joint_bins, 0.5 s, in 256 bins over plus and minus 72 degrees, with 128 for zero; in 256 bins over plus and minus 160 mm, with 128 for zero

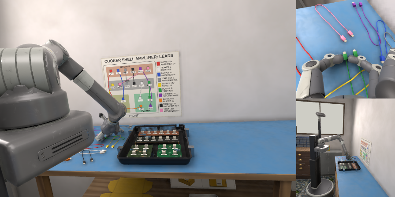R joints -53 73 -40 105 102 77 -83, 575 336 9, 18 64 -75, 98 -15 12, 12, tips 0 -18 157, 30 124 158, 0 17 160, -30 125 156. Torso joints 893. Base. Camera -128 -424 437, 85 50 -19, 49 -87 -8

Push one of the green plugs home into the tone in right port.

128 128 128 128 128 128 128 0 128 129 126 128 125 131 128 124 125 128 122 133 128 128 128 128
